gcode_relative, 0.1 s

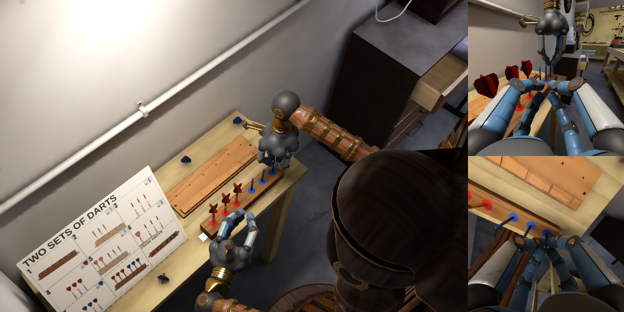R 519 -134 118, -1 1 -100, -30 -96 -1, 11, tips 0 -15 178, 16 0 179, 0 15 178, -14 0 179. L 442 79 110, 43 -90 -2, -63 -31 71, 18, tips 0 19 179, 18 0 178, 0 -19 179, -19 0 179. Base. Camera 46 575 1431, 37 -40 -84, -70 -71 3

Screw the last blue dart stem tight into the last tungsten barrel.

T1 G91 G1 X0.0 Y-0.4 Z-1.5 A0.2 B0.0 C10.5 S12.5
T2 G91 G1 X0.0 Y0.0 Z0.0 A0.0 B0.0 C0.0 S18.1
